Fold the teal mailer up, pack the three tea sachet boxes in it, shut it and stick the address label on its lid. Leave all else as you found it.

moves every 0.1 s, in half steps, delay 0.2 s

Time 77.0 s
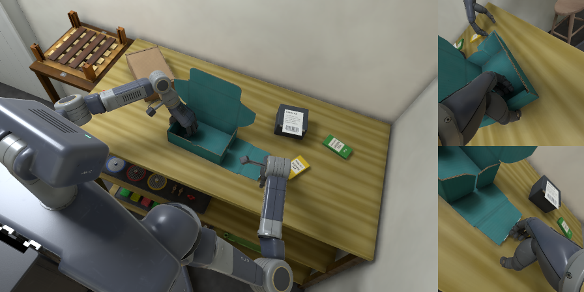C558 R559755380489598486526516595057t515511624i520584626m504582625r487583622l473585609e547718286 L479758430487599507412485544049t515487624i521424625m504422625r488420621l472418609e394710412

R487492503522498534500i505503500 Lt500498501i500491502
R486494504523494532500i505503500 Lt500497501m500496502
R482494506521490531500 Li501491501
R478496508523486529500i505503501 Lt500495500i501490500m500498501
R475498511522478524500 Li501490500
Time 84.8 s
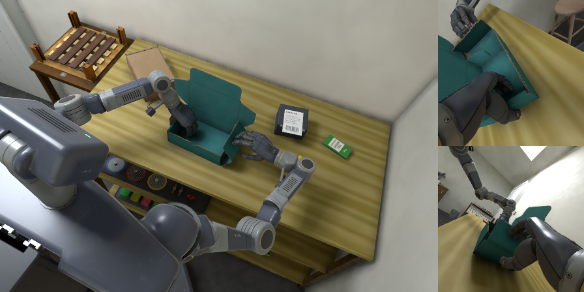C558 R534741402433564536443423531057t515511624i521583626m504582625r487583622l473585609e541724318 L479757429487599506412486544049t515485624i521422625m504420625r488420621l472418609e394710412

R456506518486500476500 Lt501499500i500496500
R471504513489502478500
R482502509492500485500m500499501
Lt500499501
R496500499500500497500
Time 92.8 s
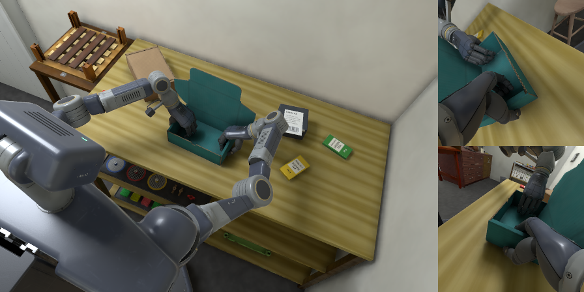C558 R525758408474593475410486542006t519535623i521555623m504557623r489557619l473559609e539707343 L479758429487599507412485544047t514484624i521421625m504422625r488424621l472422609e394710412

Lm500499500
Lt501500500i500497500
R491540498486504507500t499516494i500495498
R491534498495506503500t500506498i500498499r500501500 Lt501503501i500494501m500496501r500497501l500497500
R491526495507508498500t500499500i500501500m500501500l500501500e515526460 Lt500509501i500490501m500490501r500489501l500490500
R492512494521508494500t500499500i500503500m500502500r500502501l500502500e524534434 L499504502t500513500i500486500m500486500r500484500l501487499
R495496491532510490500t500499500i500504501m500505501r500505501l500504500e524540418 L497500500500500500500t500511499i500485500m500486500r500486499l500487497
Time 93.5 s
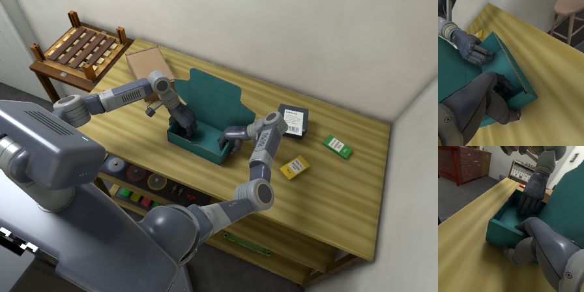C558 R525759408476595481411486543008t519533623i521554623m505557622r489557618l472559609e542710337 L479757429487599506412485544054t515489625i521421625m504420625r488420622l472418610e394710412

R496482492535510490500t500498500i500505501m500506502r500506501l500505500 L496482499500498497500i500485500m500487500
R496470492529506493500t497489501i500514502m500513502r500512501l499514500 L491458498498496493500t500503500i500488499m500490500l500497499
R496458489518504500500t497480501i500523502m500521502r499517502l500521500 L484436500495494491500i500498500m500498500
R496446489511504506500t497474501i500528501m500527501r499523503l499522500 L483430502495492488500i500502500m500502500
R496438492503506503500t498479500i500523500m500521500r499518502l500518498 L482432503495490488500i500504500e472484505
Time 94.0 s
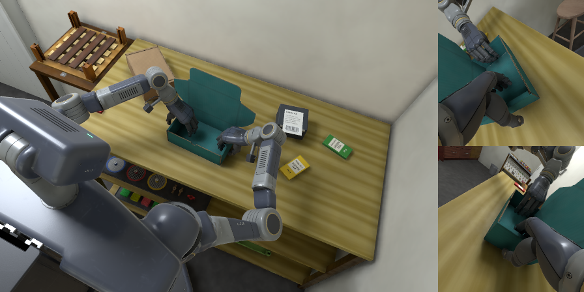C558 R524753407483598508413481545034t518522624i521570625m505571625r489570620l471574610e546718320 L478749430491600504410490542082t515500624i521403625m504403625r488406621l472406608e390709412

R498434493497508495500m500513500r499516500l501509498 L476434501493490489500m500502500
R508436491495514491500l502505498e521468494 L447446492496478492500i500501500
R524444486495522491500e523470482 L412462481498462493500
R553460474498534490500r500502500e519484458 L387472471498452493500
R582480461501546493500e512500435 L373478468498448496500
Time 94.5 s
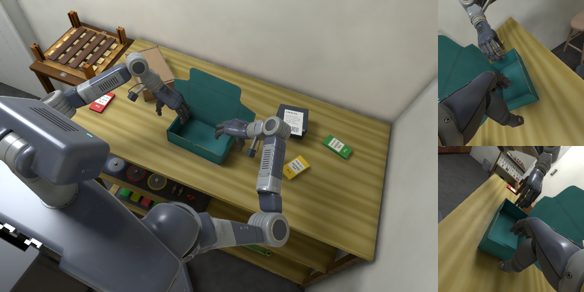C558 R527737405488599509418485555077t516501624i521593625m504593625r487593622l473593608e550712316 L466734428500600500403501524079t515500624i521407625m504406625r488406621l472405607e374709410

R602492455502552494500e506508424 L370480465500446497500
R611496451501554493500e500508428 L370480465500444497500
R612496453502556491500e498504436 L369480467500444497500
R610496456502556491500e498500443 L369482467500446497500
R610496456499554492500 L368482465500446497500
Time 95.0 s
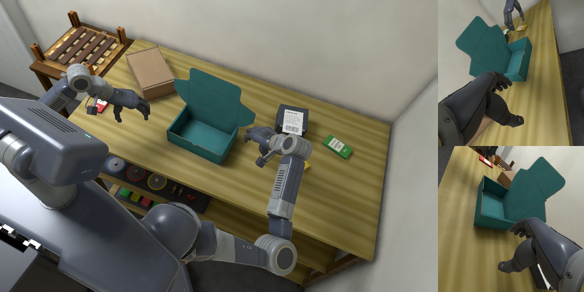C558 R555733393501599513452489587077t515501624i521593625m504593625r487594622l473593607e552713296 L431727420506600502404506472079t515500624i521407625m504406625r488406621l472405607e345720385

R611496454498554493500 L369482467501444498500
R611496454496554492500 L388484472500452500500
R610496456496554492500e503484474 L416488479500466500500
R610494459496554492500e507480480 L451496488500480500500e509518464
R611494457496556492500e509480489 L480500493e510510491
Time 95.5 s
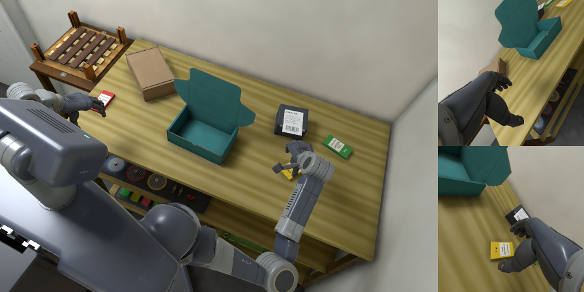C558 R586732381513599507502493600077t516501624i521593625m504593625r487594622l473593607e551711286 L400723412507600506427509433079t515500624i521407625m504406625r488406621l472405607e337728355

R611496457494556492500e510478498 Le502500504
R610496456494554492500e512474507
R592494465495546493500e513476513
R569494474497534495500e511480515
R538496485497520497500
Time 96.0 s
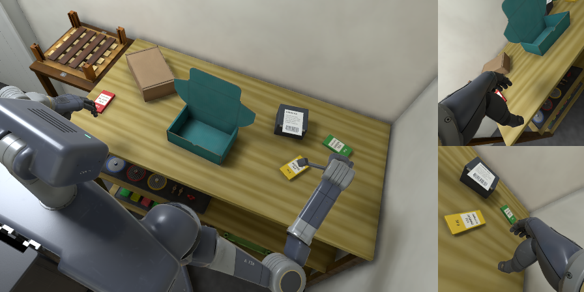C558 R616731369519598494550495587077t516501624i521593625m504593625r487594622l473593607e554704286 L398723411507600506429509430079t515500624i521407625m504406625r488406621l472405607e339730353

R512498495
R498498499
hold
hold
hold
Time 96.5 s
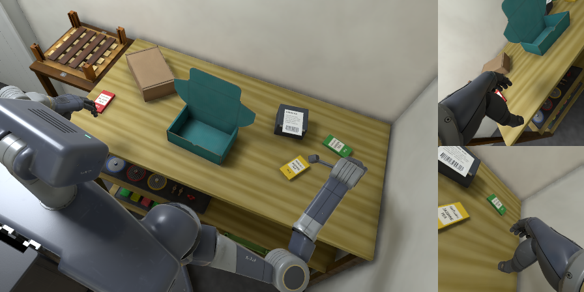C558 R621731367519598491557496582077t516501624i521593625m504593625r487594622l473593607e555703288 L398723411507600506429509430079t515500624i521407625m504406625r488406621l472405607e338730353

hold
R498498499
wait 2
B500499502
B503496513
B507491530
B511486546
B513482557
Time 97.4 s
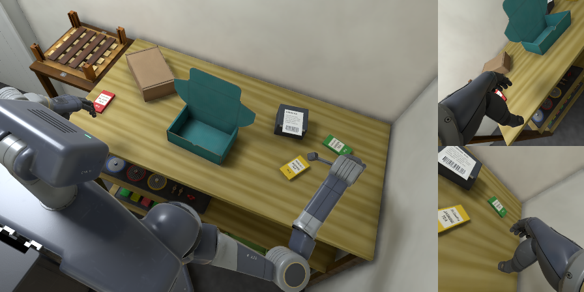C558 R620730375520598492553496584077t516501624i521593625m504593625r487594622l473593607e558703294 L395722410507600506432509427079t515500624i521407625m504406625r488406621l472405607e339730350

B515481561
B514482558
B512485548
B508490534
B503495516
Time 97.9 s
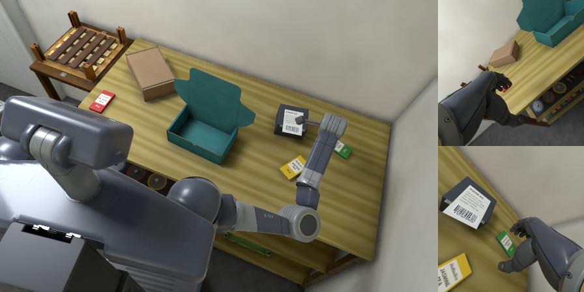C558 R613731418521598496534496594077t516501624i521593625m504593625r487594622l473593607e569703324 L386723404505600507449509415079t515500624i521407625m504406625r488406621l472405607e343730333

hold
L495498496500500500500
hold
hold
L502502501
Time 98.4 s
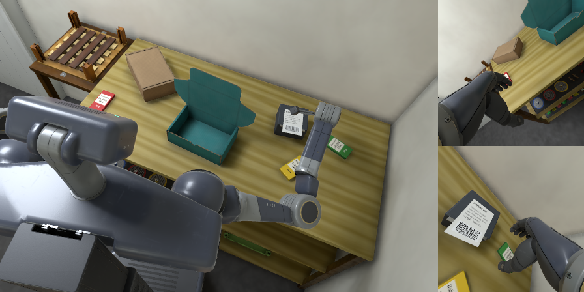C558 R611730422521598497532496595077t516501624i521593625m504593625r487594622l473593607e570703328 L384722402505600508451509413079t515500624i521407625m504406625r488406621l472405607e343730330

hold
hold
hold
R515508497498508499500t499497500i500504500m500503500r500503500l500502500
R535520498498516499500
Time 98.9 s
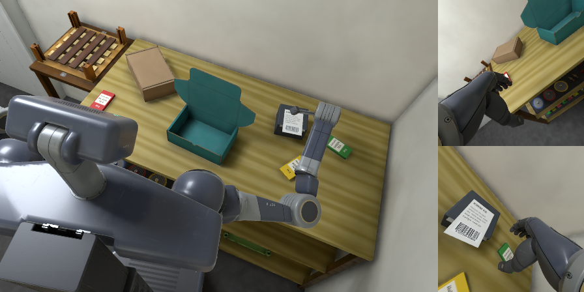C558 R611731422521598497532496595077t516501624i521593625m504593625r487594622l473593607e570703328 L384723403505600507451509413079t515500624i521407625m504406625r488406621l472405607e343730331

R558534499500524497500l500502499
R572542498498532496500t500499500l499503499
R578546497495534496500
R578544497495534496500l500501500
R564534498498528496500
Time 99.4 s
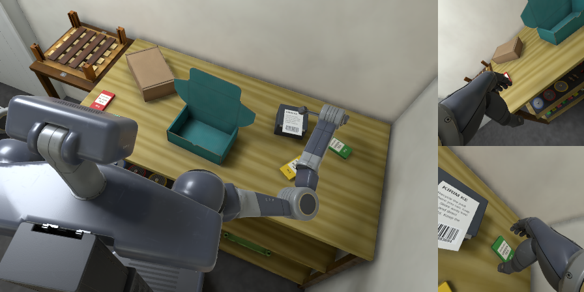C558 R627740422521597489553498584084t515497624i521597625m504596625r487596622l472598606e569702336 L384723403505600507451509413079t515500624i521407625m504406625r488406621l472405607e343730331

R545522499498520496500
R524510496500512497500
Rl500501500
hold
hold
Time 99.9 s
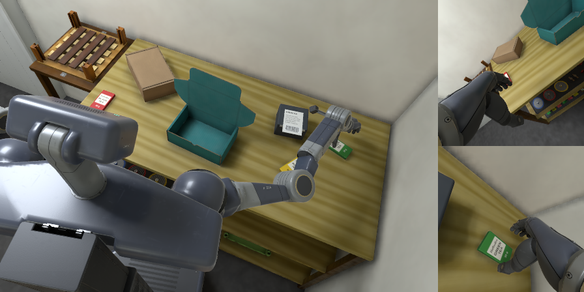C558 R638746422520597485567498575084t515497624i521597625m504596625r487597622l473597606e567699344 L384723403505600507451509413079t515500624i521407625m504406625r488406621l472405607e343730330

hold
hold
R501510496
R505522491500498500500
R506532489
R506534492
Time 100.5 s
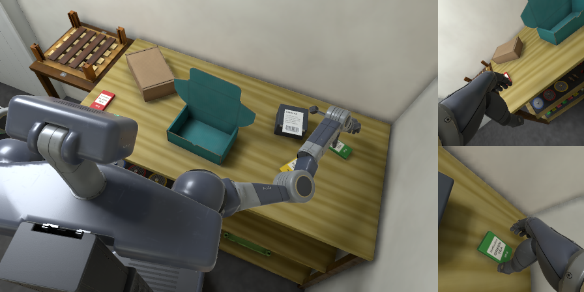C558 R638748421521597485566498575084t515497624i521597625m504596625r487597622l473596607e567700344 L384723403505600507451509413079t515500624i521407625m504406625r488406621l472405607e343730330

R504532495e496504505
R500530497
R497524497
R496516499
R498506499
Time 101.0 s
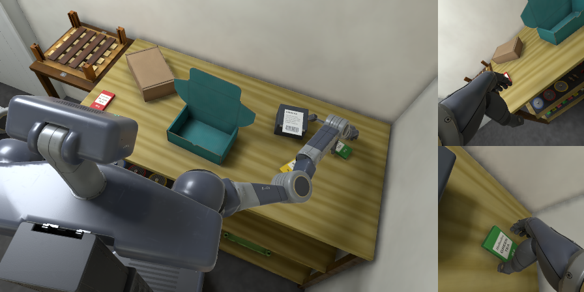C558 R640757420521597485566498575084t515497624i521597625m504596625r487597622l473596607e566703345 L384723403505600507451509413079t515500624i521407625m504406625r488406621l472405607e343730330

hold
hold
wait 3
R500496497
hold
hold
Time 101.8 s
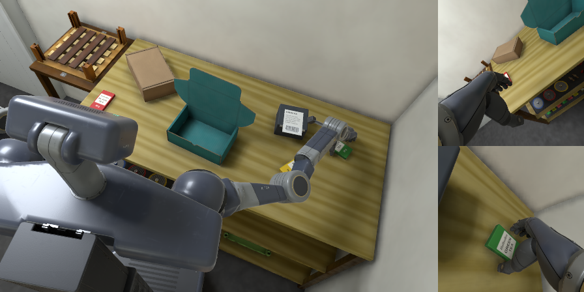C558 R640759420521597485566498575084t515497624i521597625m504596625r487597622l473596607e565703345 L384723403505600507451509413079t515500624i521407625m504406625r488406621l472405607e343730330

hold
Rt500506500i500495500m500495500r500496500l500495502
hold
Rt500506500i500495500m500495500r500496500l500495502
Rt500506500i500495500m500495500r500496500l500495501
Rt500506500i500495500m500495500r500496500
Rt500506500i500495500m500495500r500496500l500496500
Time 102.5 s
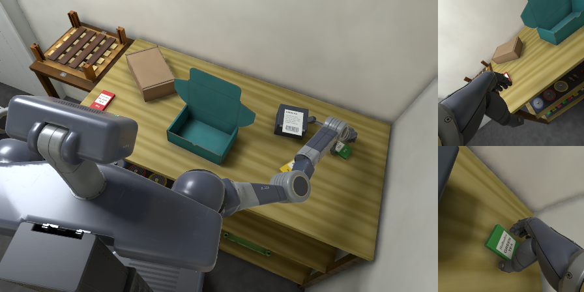C558 R640759420521597485566498575073t515503624i521591625m504591625r487592622l473590609e565703345 L384723403505600507451509413079t515500624i521407625m504406625r488406621l472405607e343730330

Rt500505500i500495500m500495500r500495500l499496500
Rt500505500i500495500m499495500r500495500
Rt500505500i500495500m499495500r500495500l500496500
Rt500504500i500495500m500495500r500495500l500496500
Rt500499500i500499500m501500500r500495500
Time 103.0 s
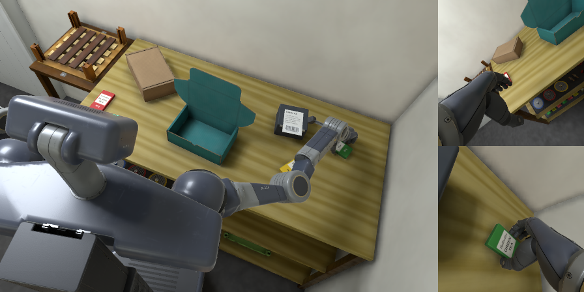C558 R640759420521597485566498575057t515511624i521583625m504583625r487585622l472583610e565703345 L384723403505600507451509413079t515500624i521407625m504406625r488406621l472405607e343730330

Rt500504500i500499500m500499500r500494500
Rt500510500i500497500
Rt501513499i500495500m500497499
hold
Rt501511499i500492499m500494499r500498500l500499500
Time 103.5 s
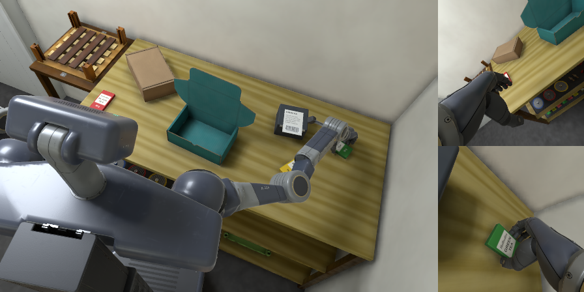C558 R640759420521597485566498575054t515513624i521582625m504582626r487577622l472579610e565703345 L384723403505600507451509413079t515500624i521407625m504406625r488406621l472405607e343730330

hold
hold
Rt500511499l500499500
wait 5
R497486497
R497474497
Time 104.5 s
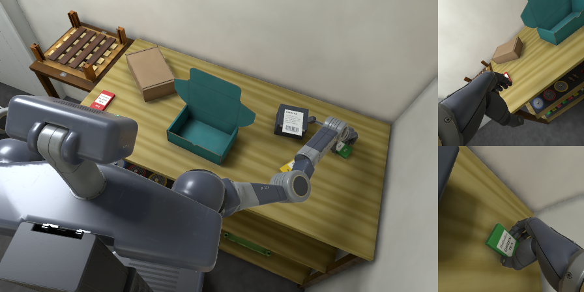C558 R640759420521597485566498575053t515513625i521581625m504581625r487576622l472578610e565703345 L384723403505600507451509413079t515500624i521407625m504406625r488406621l472405607e343730330

R497460497
R494450495500496500500
R473454483500486500500
R447462469500474500500
R426470454500462500500e507532404
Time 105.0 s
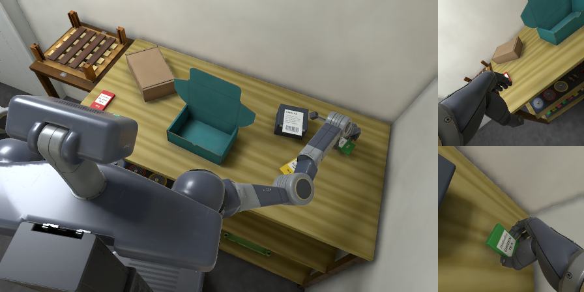C558 R637749419522597486562498578053t515513625i521581625m504581625r487576622l472578610e568702339 L384723403505600507451509413079t515500624i521407625m504406625r488406621l472405607e343730330

R411474447500452500500e499534398
R404478444499448502500e488534404
R403478445499448502500e482530415
R404476446499450502500e479524425
R404478446500450503500e478520432
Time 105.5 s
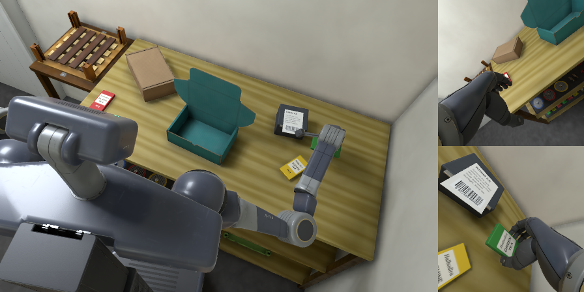C558 R614742406527596496524497597053t515513625i521581625m504581625r487576622l472578610e566711313 L384723403504600507451509413079t515500624i521407625m504406625r488406621l472405607e343730331

R405478445500448503500
R405478445499448502500
R405478445499448502500
R405478445500448503500e473520464
R406478448500450503500e466538487
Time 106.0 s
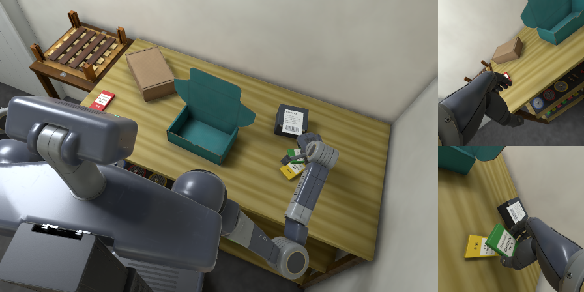C558 R589736391526596508477498597053t515513625i521581625m504581625r487576622l472578610e559717297 L384723403505600507451509413079t515500624i521407625m504406625r488406621l472405607e343730331

R406478456499450502500e466550513
R408484483499448502500e479540532
R407492511499448502500e501516537
R407496534499448502500e518498541
R406498547499450502500e526490550
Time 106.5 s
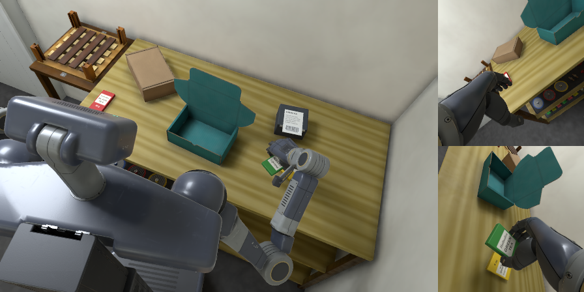C558 R563731385519596519435498576053t515513625i521581625m504581625r487576622l472578610e553726300 L384723403505600507451509413079t515500624i521407625m504406625r488406621l472405607e343730331

R406500554499454502500e524488559
R404500556500462503500t499512499i500494500m500496500r500498499e520490563
R401498556502476501500e514494564
R397498558502488501500e508496566
R395498558
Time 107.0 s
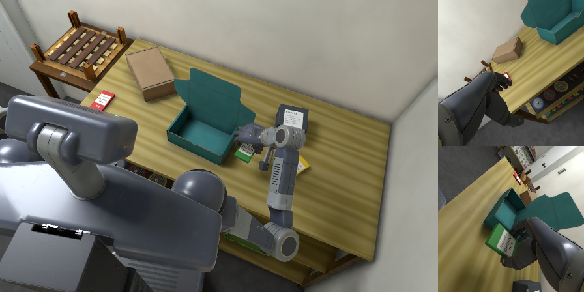C558 R537731400510597524411498546053t515513625i521581625m504581626r487576622l472578610e559723315 L384723403505600507451509413079t515500624i521407625m504406625r488406621l472405607e343730331

R395498558
R396498559r501499500
R399498559e492484585
R416498547
R442498532
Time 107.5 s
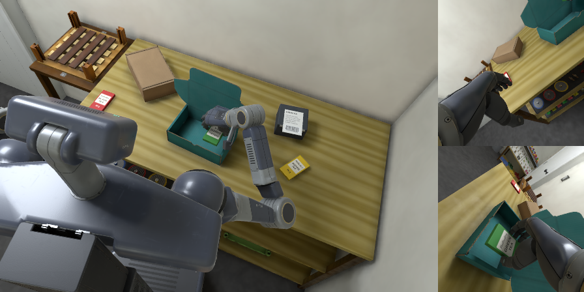C558 R508731417509597524410498544053t515513625i521581625m504581626r488576622l472578610e558720337 L384723403505600507451509413079t515500624i521407625m504406625r488406621l472405607e343730331

R472498515
hold
R501500498
hold
hold
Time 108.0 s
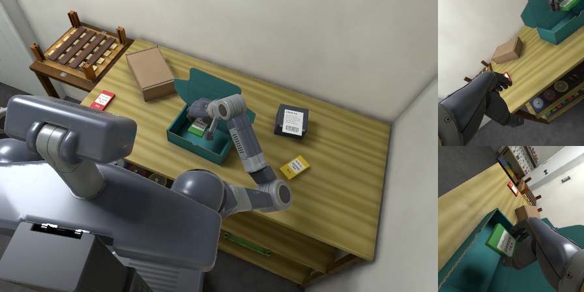C558 R500731422509597524410497544053t515513625i521581625m504581626r488577622l472578610e557719344 L384723403505600507451509413079t515500624i521407625m504406625r488406621l472405607e343730330

hold
R503500497
Rt501512499m500496499r499499500
hold
R501500498
hold
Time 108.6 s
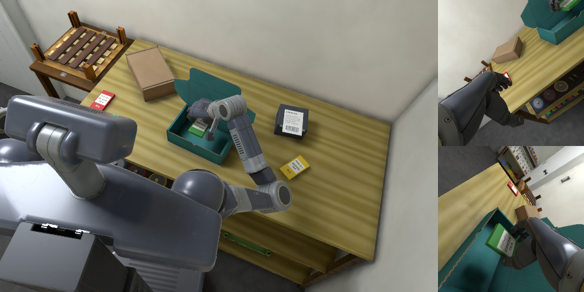C558 R501731422509597524410497544053t515513625i521581625m504581626r487576622l472578610e557720344 L384723403505600507451509413079t515500624i521407625m504406625r488406621l472405607e343730330

hold
R500512500
R502530501
R503548503
R503560503
R503566503e485526477
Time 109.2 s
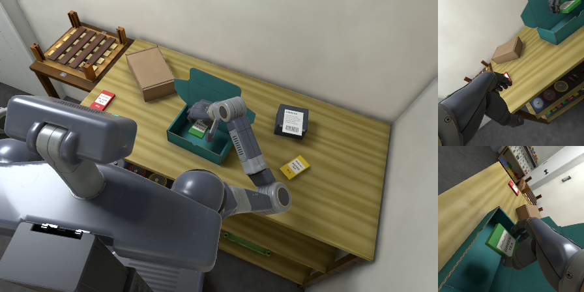C558 R501736422509597524410497544053t515513625i521581625m504581626r487576622l472578610e555723342 L384723403505600507451509413079t515500624i521407625m504406625r488406621l472405607e343730331

R502566501
R500554500
R500540497
R500528497
R500520497
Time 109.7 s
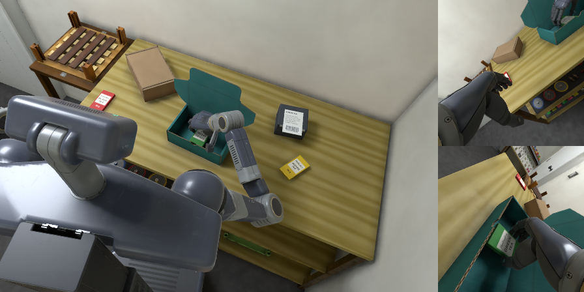C558 R501753423509597524410497544053t515513625i521581625m504581626r487576622l472578610e550730336 L384723403505600507451509413079t515500624i521407625m504406625r488406621l472405607e343730331

R501514498
R501510498
R500504497
hold
hold
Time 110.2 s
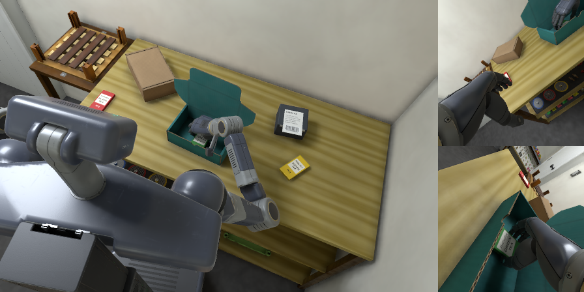C558 R501758423509597524410497544053t515513625i521581625m504581626r487576622l472578610e549732334 L384723403505600507451509413079t515500624i521407625m504406625r488406621l472405607e343730331

hold
Rt500506500i500497500m500498500
Rt500499500i500499500m500499500r500499500
Rt500499500i500502500m500502500r500502500l500502500
Rt500498500i500503500m500503500r500504500l500503500
Rt500497500i500504500m500504500r500505500l500505500
Rt500492500i500507500m500507500r500512500l500510500
Rt500486500i500513500m500513500r500517500l500514497
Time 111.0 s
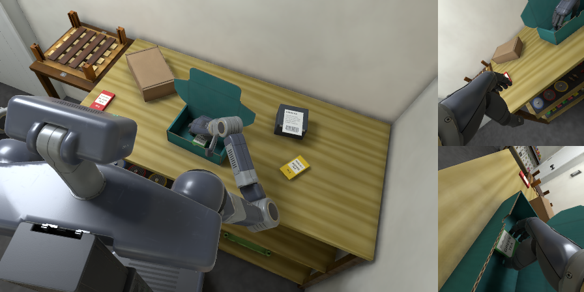C558 R501758423509597524410497544059t515510625i521584626m504584626r487580622l472581610e549732334 L384723403505600507451509413079t515500624i521407625m504406625r488406621l472405607e343730331

Rt500489500i500510500m500510500l501511497
Rl501507497
hold
hold
Rl499503499
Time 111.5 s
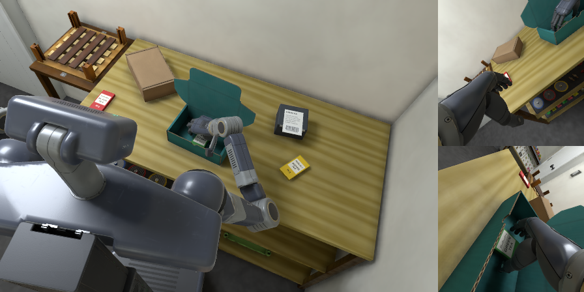C558 R501758423509597524410497544084t515497625i521596626m504596626r487596622l473595607e549732334 L384723403505600507451509413079t515500624i521407625m504406625r488406621l472405607e343730331

R501494498
R500486497
R498466496
R498438496
R499420494e527462530
R498414493e530456533
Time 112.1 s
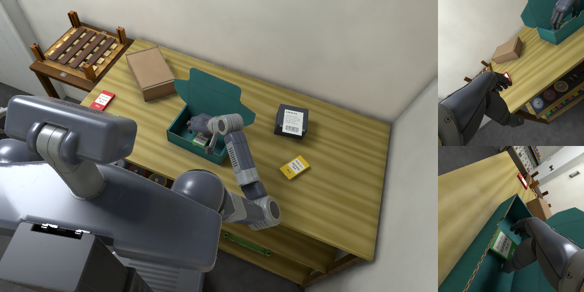C558 R501750423509597524410497544084t515497625i521596626m504596626r487596622l472597606e551729337 L384723403505600507451509413079t515500624i521407625m504406625r488406621l472405607e343730331

R516426484
R545448467
R575470450
R598488438
R612498431497504500500e508508413
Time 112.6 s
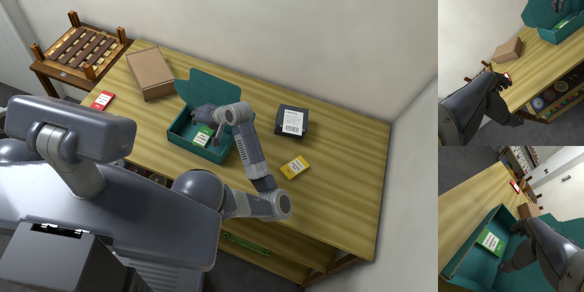C558 R510733416509597525410497544084t515497625i521596626m504596626r487596622l472597606e558722334 L384723403505600507451509413079t515500624i521407625m504406625r488406621l472405607e343730331

R613500430494508501500e505502416
R614500431493514502500e500498425
R613500433489520504500e498496433
R613502436486524507500e499492445
R615504440486526507500e504486454
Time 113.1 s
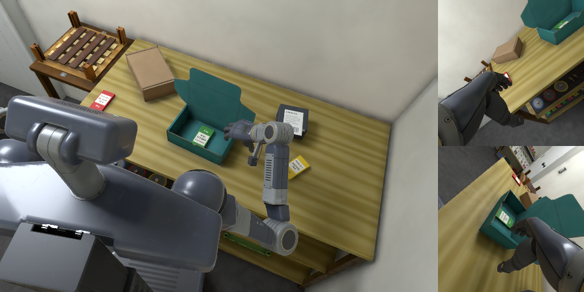C558 R541733397509598519415498553084t515497625i521596626m504596626r487596622l472597606e558724312 L384723403505600507451509413079t515500624i521407625m504406625r488406621l472405607e343730331

R617514459486526507500e509482474
R618526489489524507500e516478500
R619538513489524507500e523472519
R620544524488526508500e527468536
R606542526491522508500e525470542
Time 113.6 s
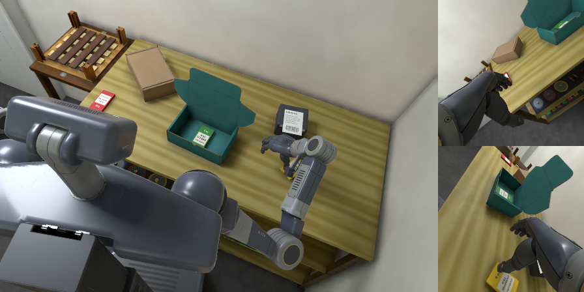C558 R573739390504600506431498572084t515497625i521596626m504596626r487596622l472597606e561718308 L384723403505600507451509413079t515500624i521407625m504406625r488406621l472405607e343730331

R580532520493516505500
R549518512497512500500
R519506505
R502500501
hold
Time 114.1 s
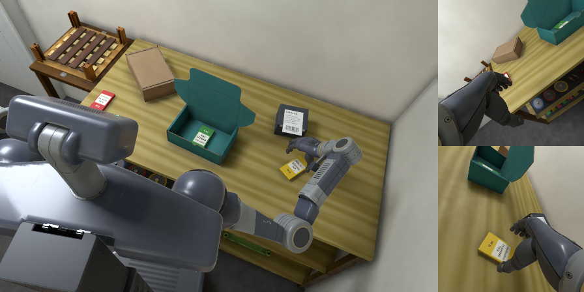C558 R592746394499600500441499581084t515497625i521596626m504596626r487596622l472597606e566713316 L384723403505600507451509413079t515500624i521407625m504406625r488406621l472405607e343730331

hold
hold
hold
R496500499
hold
R498498499
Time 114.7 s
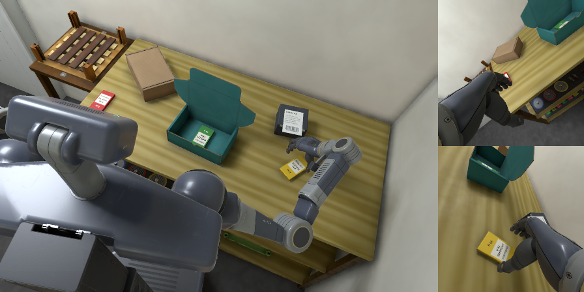C558 R591746394500600501441500581084t515497625i521596626m504596626r487596622l472597606e565713316 L384723403505600507451509413079t515500624i521407625m504406625r488406621l472405607e343730331

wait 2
R497510497
R498522496
R498532496
R498536496500502500500
R498534499
